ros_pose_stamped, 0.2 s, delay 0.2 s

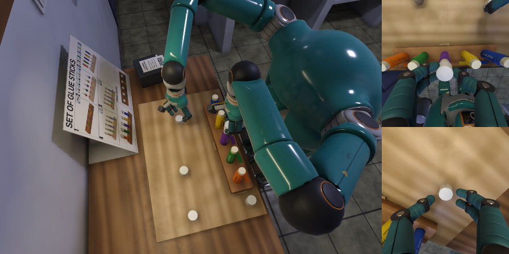R 503 -67 63, 0 1 -100, 60 -80 -1, 40, tips 0 -29 146, 12 29 147, -12 28 147. L 352 75 166, 1 0 -100, -7 -100 0, 23, tips 0 21 145, 12 -19 147, -12 -19 146. Base. Camera 545 392 780, -9 -48 -87, -98 22 -1
right_pose: {position: {x: 0.5027, y: -0.0667, z: 0.0632}, orientation: {x: -0.949, y: -0.314, z: 0.000, w: 0.007}}
right_gripper: {position: 0.0404}
right_thumb: {thumb_x: 0.0000, thumb_y: -0.0292, thumb_z: 0.1457}
right_index: {index_x: 0.0115, index_y: 0.0285, index_z: 0.1467}
right_middle: {middle_x: -0.0115, middle_y: 0.0281, middle_z: 0.1465}
left_pose: {position: {x: 0.3516, y: 0.0754, z: 0.1660}, orientation: {x: 0.999, y: -0.037, z: 0.003, w: 0.002}}
left_gripper: {position: 0.0226}
left_thumb: {thumb_x: 0.0000, thumb_y: 0.0207, thumb_z: 0.1454}
left_index: {index_x: 0.0115, index_y: -0.0189, index_z: 0.1471}
left_middle: {middle_x: -0.0115, middle_y: -0.0191, middle_z: 0.1463}
base: {forward: 0.0000, left: 0.0000, turn_left: 0.000}

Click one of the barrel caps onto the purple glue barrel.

right_pose: {position: {x: 0.5028, y: -0.0667, z: 0.0631}, orientation: {x: -0.949, y: -0.314, z: 0.000, w: 0.007}}
right_gripper: {position: 0.0405}
right_thumb: {thumb_x: 0.0000, thumb_y: -0.0296, thumb_z: 0.1456}
right_index: {index_x: 0.0115, index_y: 0.0286, index_z: 0.1466}
right_middle: {middle_x: -0.0115, middle_y: 0.0282, middle_z: 0.1465}
left_pose: {position: {x: 0.3528, y: 0.0752, z: 0.1641}, orientation: {x: 0.999, y: -0.038, z: 0.004, w: -0.002}}
left_gripper: {position: 0.0070}
left_thumb: {thumb_x: 0.0000, thumb_y: 0.0071, thumb_z: 0.1410}
left_index: {index_x: 0.0115, index_y: -0.0070, index_z: 0.1427}
left_middle: {middle_x: -0.0115, middle_y: -0.0091, middle_z: 0.1433}
base: {forward: 0.0000, left: -0.0001, turn_left: 0.000}
